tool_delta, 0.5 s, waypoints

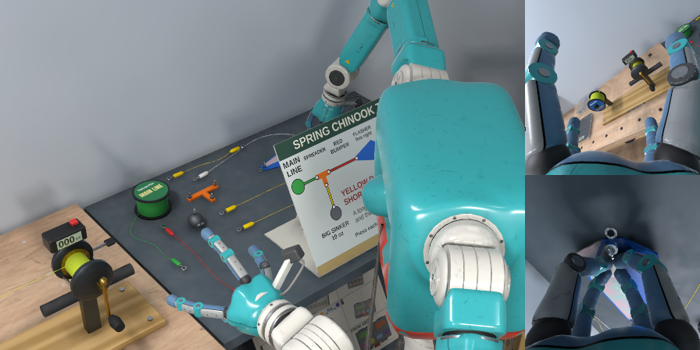R 117 1241 1945, -26 96 11, -33 2 -94, 7, tips 0 -9 121, 10 0 121, 0 12 123, -11 0 122. L -88 828 938, -64 7 76, 76 -5 64, 126, tips 0 73 123, 73 0 123, 0 -73 123, -73 0 123. Base. Camera 1258, -1 57 82, 100 3 0

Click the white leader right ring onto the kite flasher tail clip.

R501502505506507499493t500525481i465500468m500464467r535500467 L501501503500500500500 B500500500
